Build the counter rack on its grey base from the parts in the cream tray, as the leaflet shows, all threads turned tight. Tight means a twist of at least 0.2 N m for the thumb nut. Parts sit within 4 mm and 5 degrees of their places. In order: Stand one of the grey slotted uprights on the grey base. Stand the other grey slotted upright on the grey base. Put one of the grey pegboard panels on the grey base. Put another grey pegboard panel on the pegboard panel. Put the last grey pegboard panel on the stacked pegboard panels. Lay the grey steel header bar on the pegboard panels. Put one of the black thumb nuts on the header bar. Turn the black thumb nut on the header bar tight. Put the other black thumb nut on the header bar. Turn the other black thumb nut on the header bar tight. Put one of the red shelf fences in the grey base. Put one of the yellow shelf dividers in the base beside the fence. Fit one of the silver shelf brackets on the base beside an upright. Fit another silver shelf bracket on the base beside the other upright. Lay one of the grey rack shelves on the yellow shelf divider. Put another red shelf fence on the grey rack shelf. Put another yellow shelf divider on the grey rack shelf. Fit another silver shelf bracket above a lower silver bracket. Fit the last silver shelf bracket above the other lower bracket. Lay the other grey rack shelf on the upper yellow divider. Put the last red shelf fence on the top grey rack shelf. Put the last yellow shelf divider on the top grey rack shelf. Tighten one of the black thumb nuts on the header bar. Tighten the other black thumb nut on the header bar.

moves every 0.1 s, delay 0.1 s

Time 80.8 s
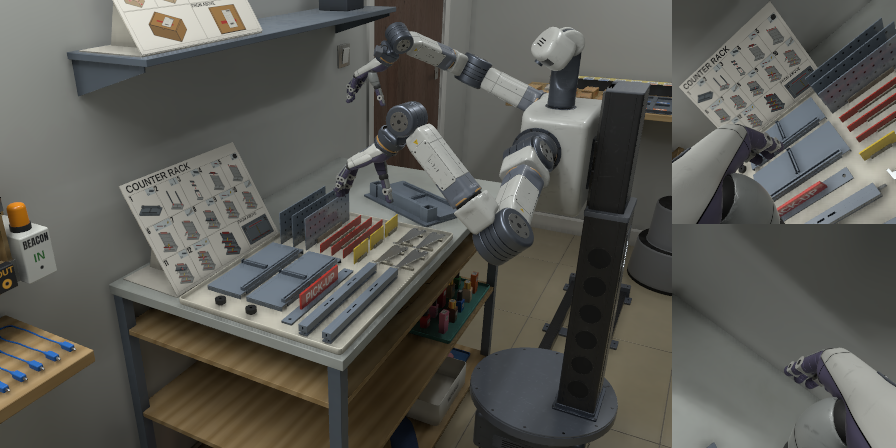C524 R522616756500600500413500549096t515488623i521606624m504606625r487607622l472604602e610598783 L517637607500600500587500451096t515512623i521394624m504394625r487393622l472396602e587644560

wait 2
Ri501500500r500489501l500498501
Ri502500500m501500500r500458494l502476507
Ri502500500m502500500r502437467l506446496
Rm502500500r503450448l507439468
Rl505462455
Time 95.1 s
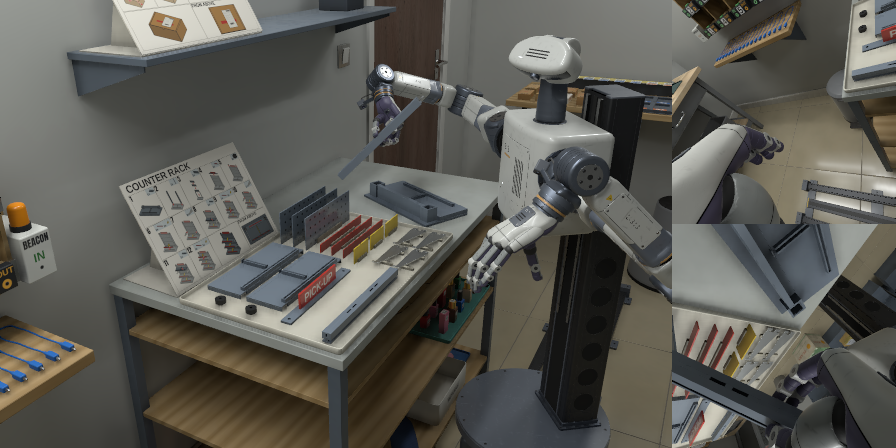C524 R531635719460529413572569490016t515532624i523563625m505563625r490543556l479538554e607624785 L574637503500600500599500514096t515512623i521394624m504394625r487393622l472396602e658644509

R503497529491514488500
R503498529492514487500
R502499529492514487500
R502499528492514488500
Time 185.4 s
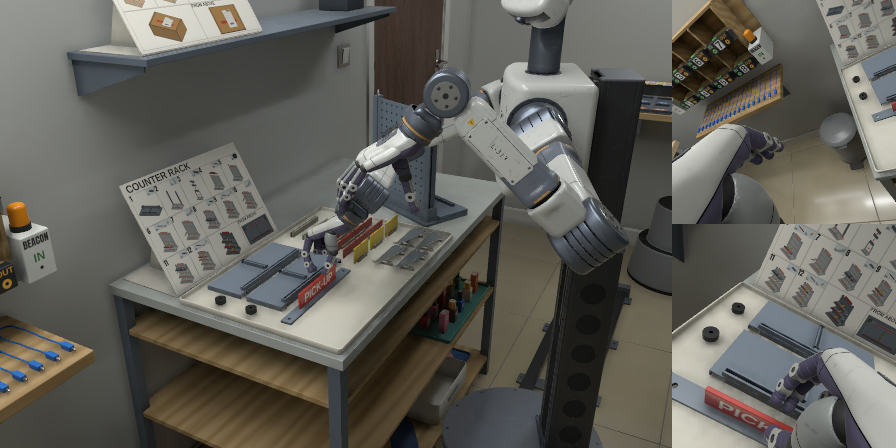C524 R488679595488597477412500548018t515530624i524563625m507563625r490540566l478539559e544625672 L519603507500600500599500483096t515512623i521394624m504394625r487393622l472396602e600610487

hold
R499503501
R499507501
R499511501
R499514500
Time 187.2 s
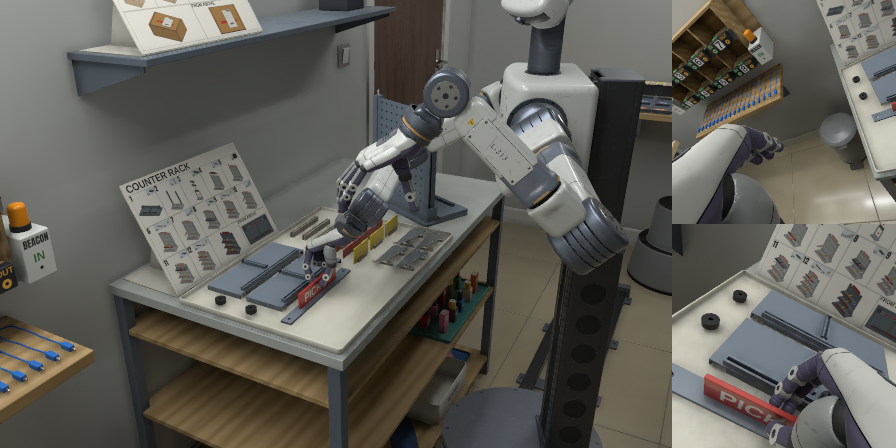C524 R488687595488597477412500548009t515535624i524559625m507559625r490540566l478539559e546629671 L519603507500600500599500483096t515512623i521394624m504394625r487393622l472396602e600610487

Rt500503500i500495500m500496500
Rt500504500m500496500
Rt500501500i500499500m499500500
Rt501511496i498495498m499496498r500500498l501501499
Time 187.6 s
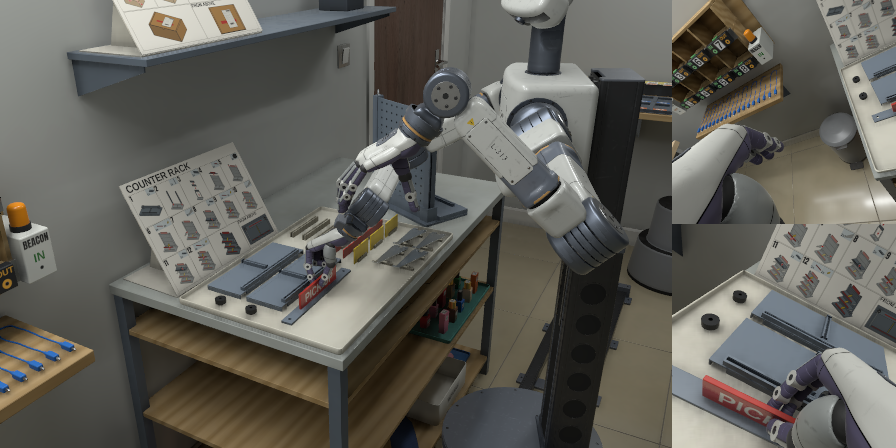C524 R488687595488597477412500548003t515536625i524554626m507555625r490540566l478539559e546629671 L519603507500600500599500483096t515512623i521394624m504394625r487393622l472396602e600610487

Rt502522491i497490495m499492495r500500497l501500497
Rt503527487i497486493m499488493l501500497
Rr500500497l501500497
Ri497486494m499488494r500500497
Rl501501498
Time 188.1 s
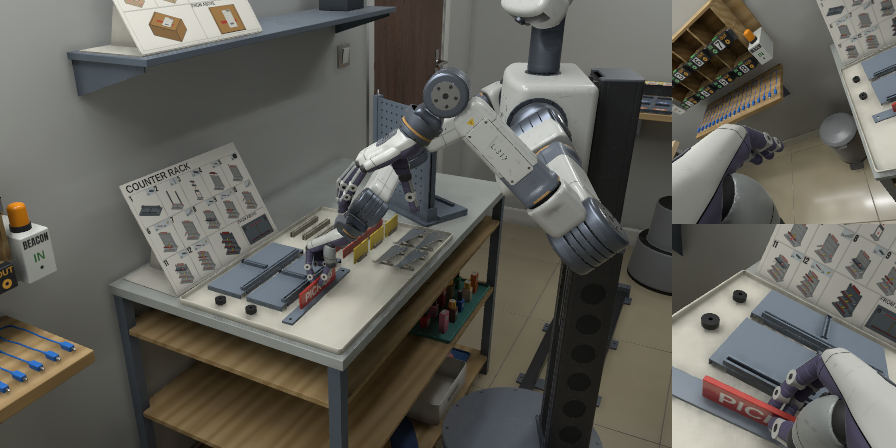C524 R488687595488597477412500548000t515539624i524554625m505554624r490540563l479539556e546629671 L519603507500600500599500483096t515512623i521394624m504394625r487393622l472396602e600610487

Rr500500497l500500498
hold
Rr500501497l500500498
R500498500
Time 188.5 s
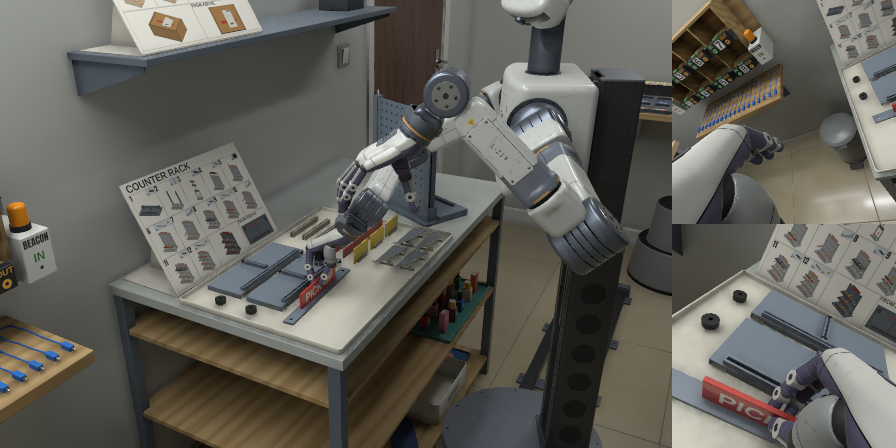C524 R488687595488597477412500548000t515539623i524554625m504554624r490540560l479539554e546629671 L519603507500600500599500483096t515512623i521394624m504394625r487393622l472396602e600610487

R500496500
R500491500r500501498l500501499
R500486500
R500482500
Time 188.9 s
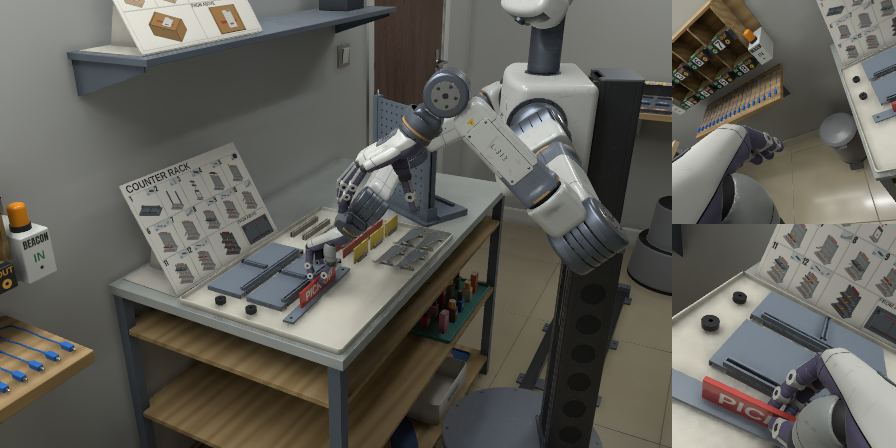C524 R488686595488597477412500548000t515539623i524554625m504554625r490541557l479540552e546629671 L519603507500600500599500483096t515512623i521394624m504394625r487393622l472396602e600610487

R500481500i496486494r500501499l500501499
R500483501e495490501
R500487500
R500493500
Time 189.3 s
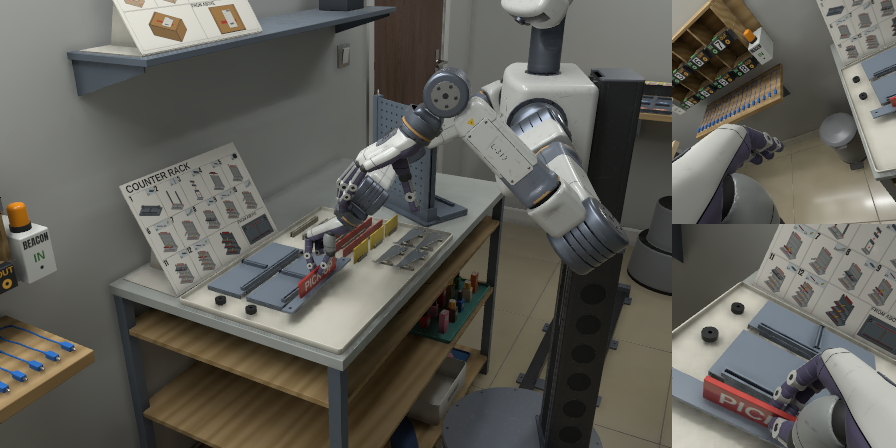C524 R488679595488597477412500548000t514539623i523554625m504554625r490542556l478541551e545626672 L519603507500600500599500483096t515512623i521394624m504394625r487393622l472396602e600610487

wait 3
Rt503525489r499501500l501498502
hold
hold
Rl502498502
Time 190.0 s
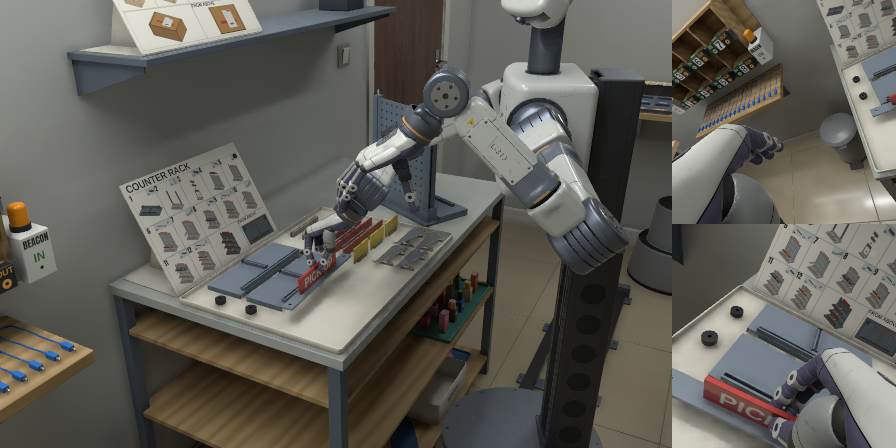C524 R488677595488597477412500548000t514539623i523554625m504554625r490543556l479540552e544625672 L519603507500600500599500483096t515512623i521394624m504394625r487393622l472396602e600610487

hold
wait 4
R501495501501499500500
R502489503502498500500
R504477505503496500500
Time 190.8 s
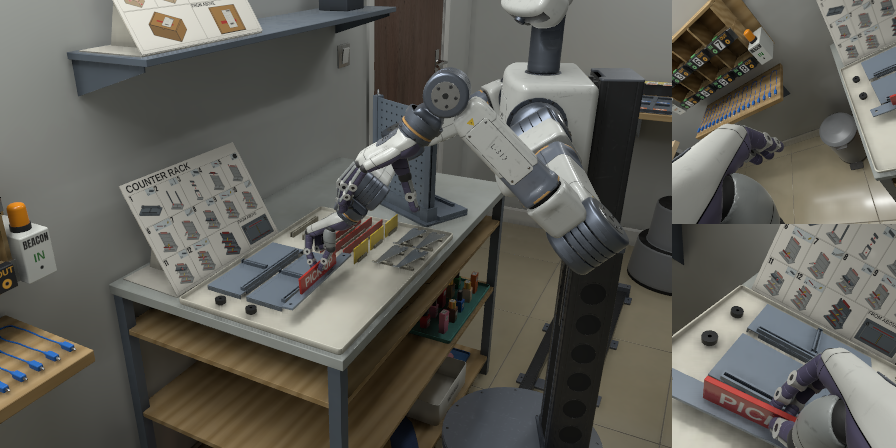C524 R488676595488597478412500547000t514539623i523554625m504554625r490543557l480538554e544625672 L519603507500600500599500483096t515512623i521394624m504394625r487393622l472396602e600610487

R506468508505494500500
R508456511507491500500e491475516
R509449514508489500500e490469519
R510444515509488500500e490463519
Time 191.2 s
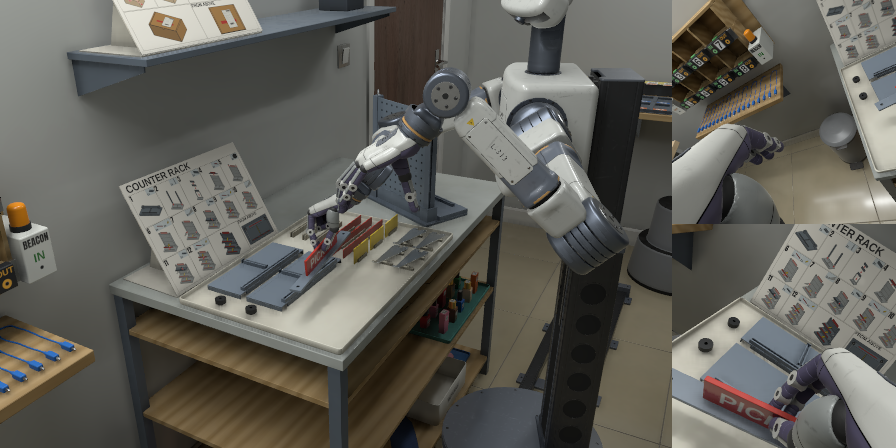C524 R490663599489598484408496538000t514539623i523554625m504554625r490543557l480538554e542619677 L519603507500600500599500483096t515512623i521394624m504394625r487393622l472396602e600610487

R511445516509488500500e491454520
R511445517508488499500e493448520
R512445519508487499500e496444523
R513446522508487498500e501449525
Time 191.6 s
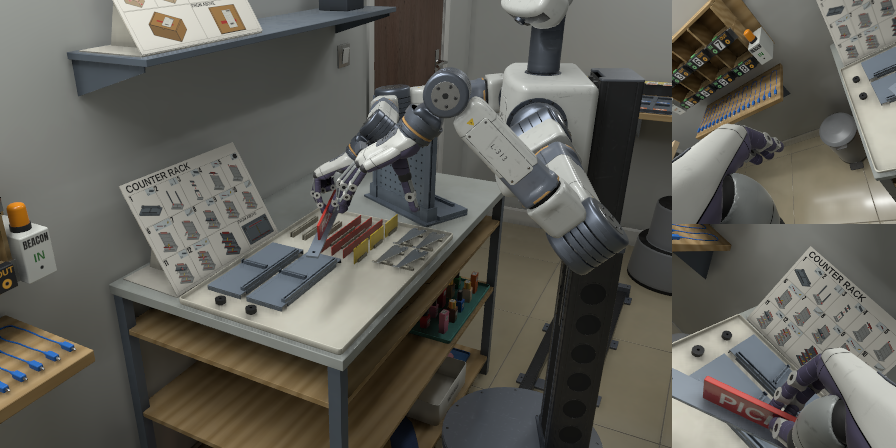C524 R495641606492599494403493522000t514539623i523554625m504554625r490543557l480538554e538602685 L519603507500600500599500483096t515512623i521394624m504394625r487393622l472396602e600610487

R513447524508487498500e504457526
R514449527507487497500
R514450529506487498500
R515454532505487497500
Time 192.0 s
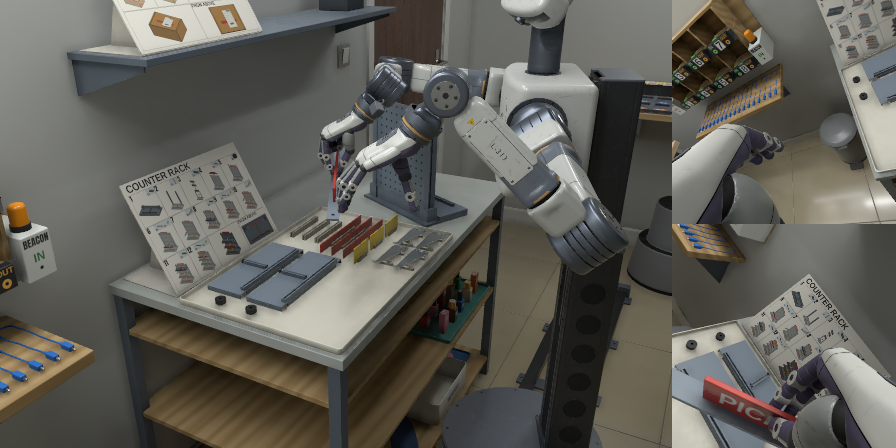C524 R500621616494600502400494504000t514539623i523554625m504554625r490543557l480538554e539584695 L519603507500600500599500483096t515512623i521394624m504394625r487393622l472396602e600610487

R516455535505487497500
R518459539504487497500
R519463542502488497500e519486543
R519468545501489496500e521492545
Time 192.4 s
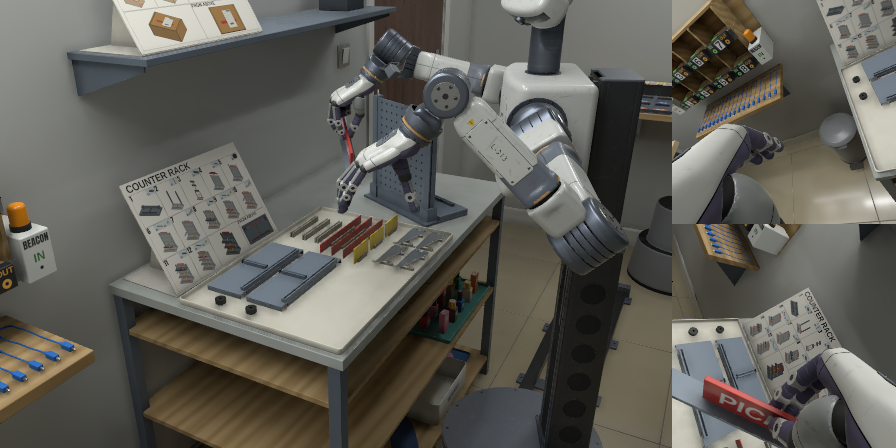C524 R507604630497600507401498486000t514539623i523554625m504554625r490543557l480538554e544576709 L519603507500600500599500483096t515512623i521394624m504394625r487393622l472396602e600610487

R520472548500489496500e524496546
R520477550499490496500e527502547
R521481552498490497500e532504548
R521484553497491497500e535509547
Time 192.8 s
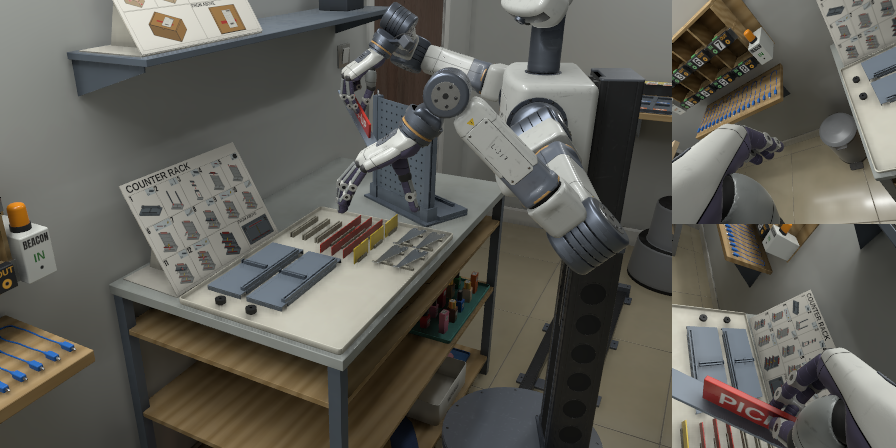C524 R515593649500600506404502471000t514539623i523554625m504554625r490543557l480538554e553575727 L519603507500600500599500483096t515512623i521394624m504394625r487393622l472396602e600610487

R522487554497492497500
R522491555496493497500
R522493555496493497500
R522496555495494498500
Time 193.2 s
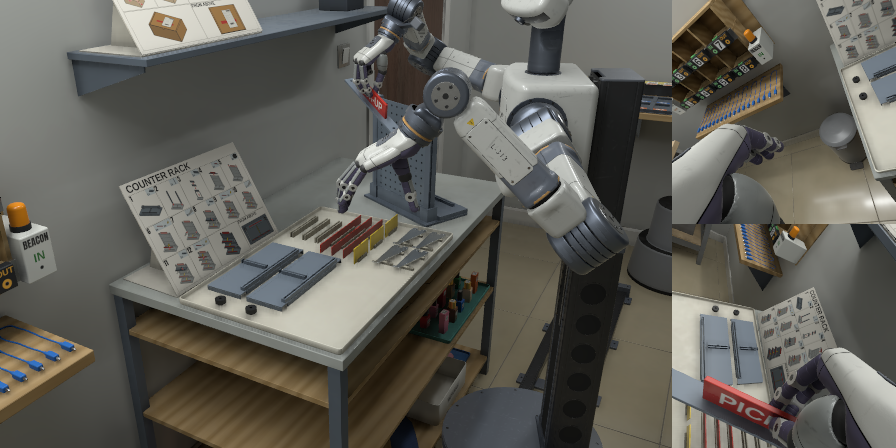C524 R524589670503600501408503461000t514539623i523554625m504554625r490543557l480538554e568579745 L519603507500600500599500483096t515512623i521394624m504394625r487393622l472396602e600610487

R522497556495494498500
R523499556494495498500
R522500555494495498500
R522501555494496498500
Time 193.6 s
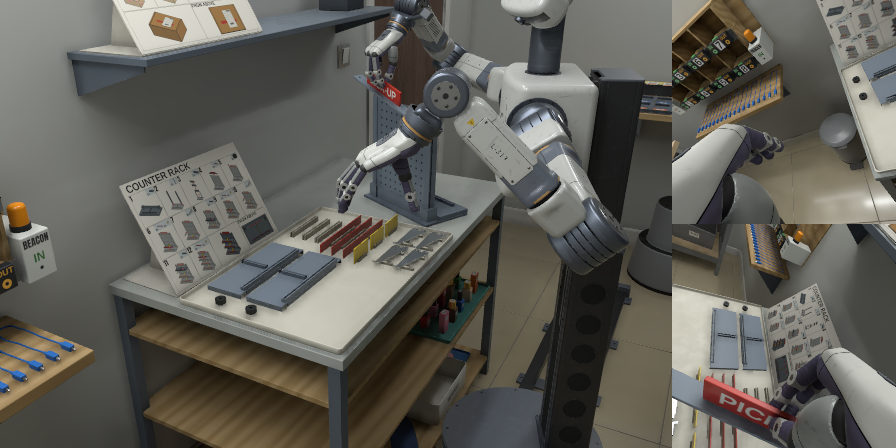C524 R533588692505600494411502454000t514539623i523554625m504554625r490543557l480538554e589587759 L519603507500600500599500483096t515512623i521394624m504394625r487393622l472396602e600610487

R522502555494496499500
R522503554493496499500
R521504552493496499500
R519504547494497499500
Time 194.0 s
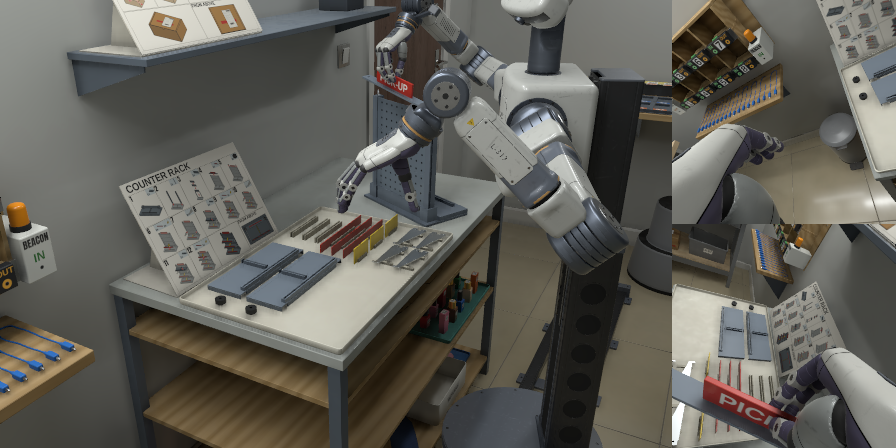C524 R542589713507599485414499449000t514539623i523554625m504554625r490543557l480538554e612592765 L519603507500600500599500483096t515512623i521394624m504394625r487393622l472396602e600610487

R517503540496498500500
R514504533497498500500
R511505527497498500500
R507507519497499499500
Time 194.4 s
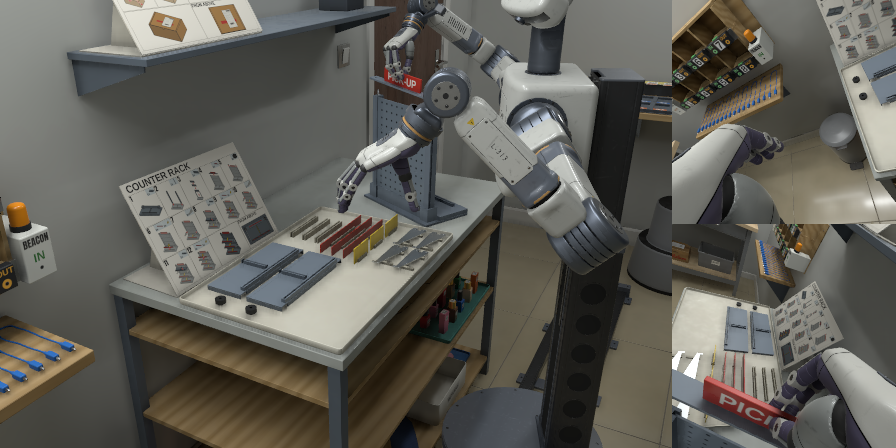C524 R548591728508597479416495446000t514539623i523554625m504554625r490543557l480538554e628591766 L519603507500600500599500483096t515512623i521394624m504394625r487393622l472396602e600610487

R505508513
R503508507
R501506503
hold
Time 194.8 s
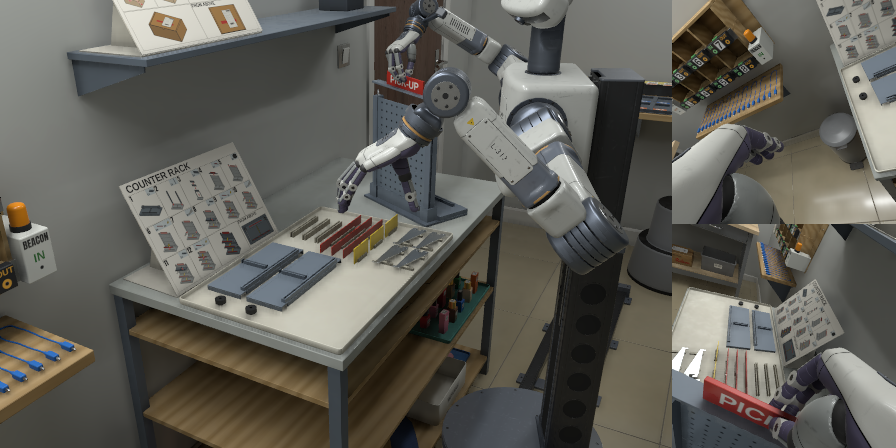C524 R550594733509597477416495446000t514539623i523554625m504554625r490543557l480538554e634590765 L519603507500600500599500483096t515512623i521394624m504394625r487393622l472396602e600610487

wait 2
R500500499
R500502498
R499503498
R499504499
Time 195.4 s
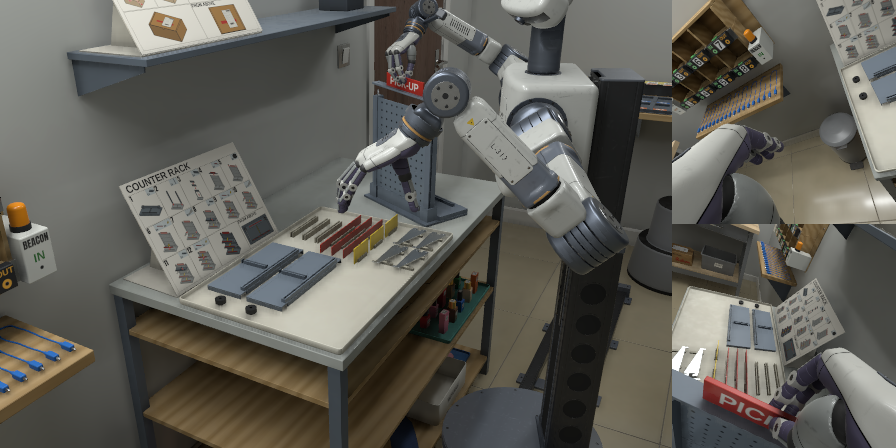C524 R550595733509597477416495446000t514539623i523554625m504554625r490543557l480538554e635590765 L519603507500600500599500483096t515512623i521394624m504394625r487393622l472396602e600610487

R500504500
R501505500
R501505500
R500504500
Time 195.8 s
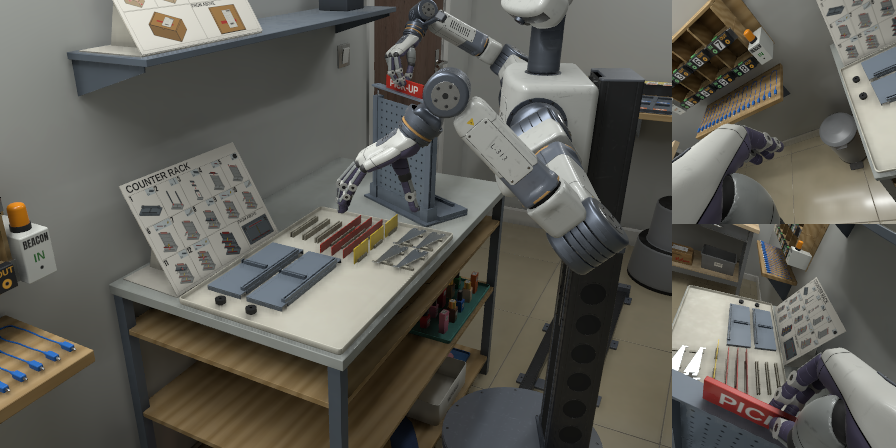C524 R550596733509597477416495446000t514539623i523554625m504554625r490543557l480538554e636590765 L519603507500600500599500483096t515512623i521394624m504394625r487393622l472396602e600610487

R500503501
R500504501
R500505501
R500505500
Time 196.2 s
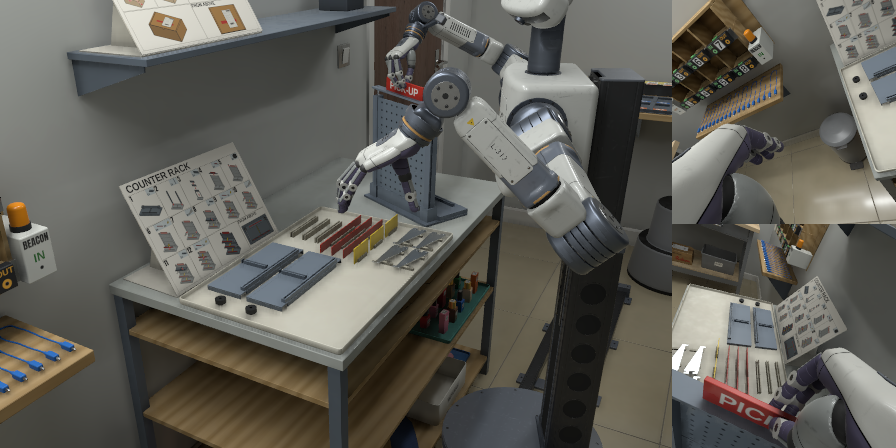C524 R550598733509597477416495446000t514539623i523554625m504554625r490543557l480538554e637590765 L519603507500600500599500483096t515512623i521394624m504394625r487393622l472396602e600610487

R500505500499500500500
R499505500497500499500
R498505501496500499500
R499505500
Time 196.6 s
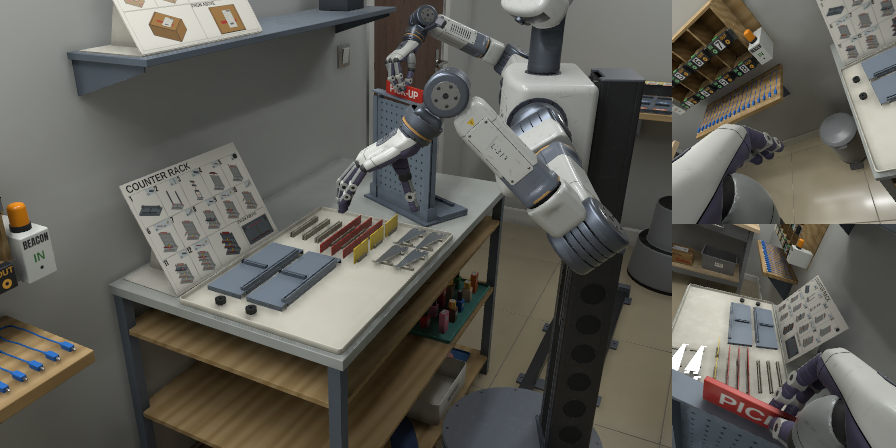C524 R550600733509597476416494446000t514539623i523554625m504554625r490543557l480538554e638590765 L519603507500600500599500483096t515512623i521394624m504394625r487393622l472396602e600610487

R499504500
R500503499
R500502500
R500502500
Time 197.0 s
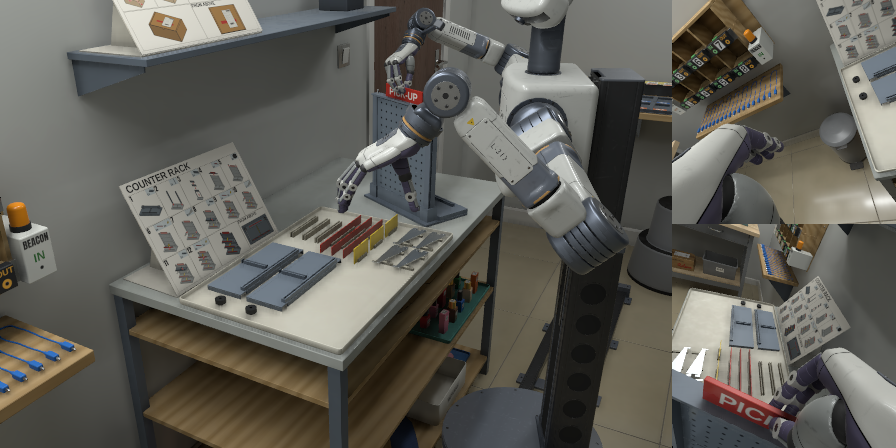C524 R549602733510596473416493446000t514539623i523554625m504554625r490543557l480538554e638590765 L519603507500600500599500483096t515512623i521394624m504394625r487393622l472396602e600610487

hold
hold
R500502500t501513495i499493497m500494497l500500501
Rt499500500i500499500m500499500l500500501
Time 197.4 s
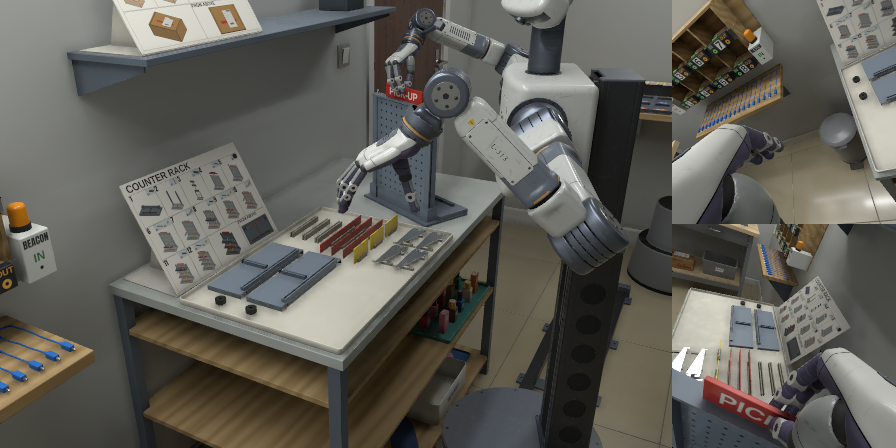C524 R549602733509596473416493446000t514539623i523554625m504554625r490543557l480538554e638589765 L519603507500600500599500483096t515512623i521394624m504394625r487393622l472396602e600610487

Rt500498500i500502500m500502500l501500500
Rt500496500i500504500m500504500l501500500
Rt501495500i500509500m500507500r500499502l500500501
Rt501494500m501507500r501497504l500500502
